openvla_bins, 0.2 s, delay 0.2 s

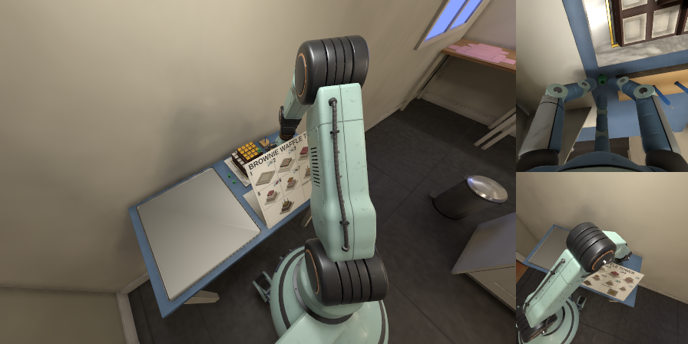R 120 -63 856, 0 60 80, 8 -80 60, 21, tips 0 -18 146, 16 9 147, -16 9 147. Base. Camera 700, 0 -60 -80

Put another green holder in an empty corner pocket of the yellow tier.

128 133 136 128 128 128 37 128 128 128 128 128 128 128 128 128 128 128 128
